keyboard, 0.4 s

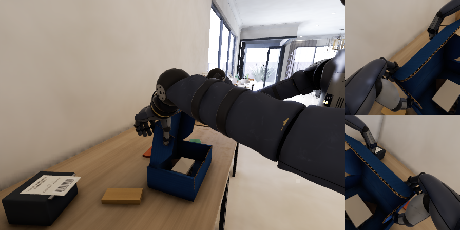R 38 198 664, -20 95 -24, -98 -21 0, 54, tips 13 13 124, 21 82 125, 4 82 125, -12 82 121, -28 84 109. L -41 198 488, 6 95 31, 65 20 -73, 54, tips 13 -12 125, 21 -81 126, 4 -81 125, -13 -82 121, -27 -84 109. Base. Camera 1228, 0 26 96, 100 0 0

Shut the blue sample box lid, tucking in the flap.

R> d18 f11 s8 i3 j7 thumb 2 -1 0 L> d17 f12 s8 i3 j7 x1 thumb 2 0 0
